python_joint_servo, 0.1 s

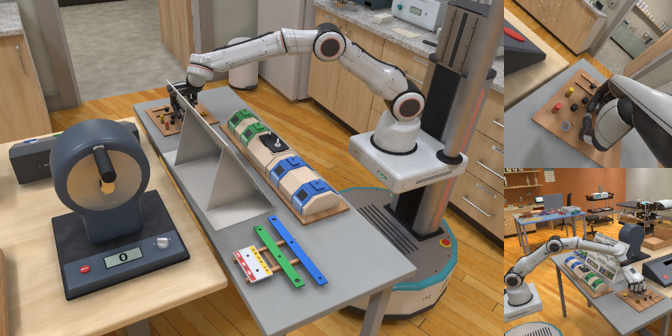R joints 23 49 58 -55 66 56, 750 -392 5, 1 1 -100, 17 -98 -1, 1, tips 25 50 154, 26 83 156, 9 61 101, -14 57 90, -30 57 81. Torso joints 321. Base. Camera 1107 1013 825, -34 -73 -59, -91 41 2
arm.servo_j([0.393, 0.854, 1.021, -0.956, 1.157, 0.977])
arm.gripper.move(0.001)
arm.move_thumb(0.025, 0.050, 0.154)
arm.move_index(0.026, 0.083, 0.156)
arm.move_middle(0.009, 0.061, 0.101)
arm.move_ring(-0.014, 0.057, 0.090)
arm.move_little(-0.030, 0.057, 0.081)
torso.move(0.321)
base.move(0.000, 0.000, 0.000)

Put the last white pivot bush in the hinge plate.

arm.servo_j([0.393, 0.851, 1.005, -0.955, 1.174, 0.958])
arm.gripper.move(0.000)
arm.move_thumb(0.025, 0.052, 0.154)
arm.move_index(0.026, 0.081, 0.155)
arm.move_middle(0.009, 0.061, 0.096)
arm.move_ring(-0.014, 0.057, 0.086)
arm.move_little(-0.029, 0.057, 0.079)
